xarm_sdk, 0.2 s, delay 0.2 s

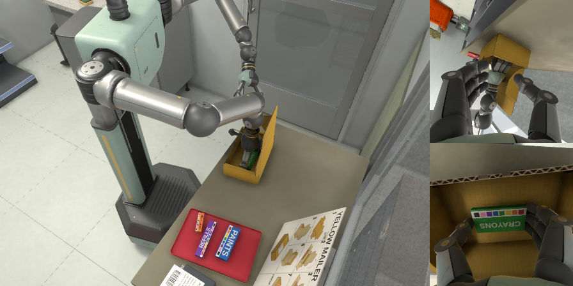R 531 -50 862, 0 1 -100, 14 99 1, 93, tips 0 -59 144, 23 52 146, 0 51 146, -23 51 146. L 478 154 970, 21 -83 -52, 92 34 -17, 45, tips 0 32 145, 23 -30 146, 0 -30 146, -23 -30 147. Base. Camera 645 -867 1934, -20 61 -77, 96 28 -3
right.set_servo_cartesian([531.1, -50.4, 861.8, 179.7, -0.3, 172.0])
right.set_gripper_position(626)
right.move_thumb(0.0, -59.2, 144.3)
right.move_index(23.0, 51.6, 146.2)
right.move_middle(0.0, 51.4, 146.2)
right.move_ring(-23.0, 51.2, 146.2)
left.set_servo_cartesian([477.7, 154.5, 969.7, -161.6, 56.9, 125.8])
left.set_gripper_position(301)
left.move_thumb(0.0, 31.9, 144.6)
left.move_index(23.0, -30.0, 146.3)
left.move_middle(0.0, -30.5, 146.4)
left.move_ring(-23.0, -30.4, 146.7)
base.move(0.0, 0.0, 0.0)

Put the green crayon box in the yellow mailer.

right.set_servo_cartesian([531.7, -50.2, 895.2, 179.7, -0.4, 172.0])
right.set_gripper_position(710)
right.move_thumb(0.0, -64.3, 144.4)
right.move_index(23.0, 58.9, 146.2)
right.move_middle(0.0, 58.7, 146.2)
right.move_ring(-23.0, 60.2, 146.3)
left.set_servo_cartesian([477.8, 154.6, 969.6, -161.6, 56.9, 125.8])
left.set_gripper_position(299)
left.move_thumb(0.0, 31.4, 144.8)
left.move_index(23.0, -30.3, 146.4)
left.move_middle(0.0, -30.0, 146.4)
left.move_ring(-23.0, -30.9, 146.6)
base.move(0.0, 0.1, 0.0)
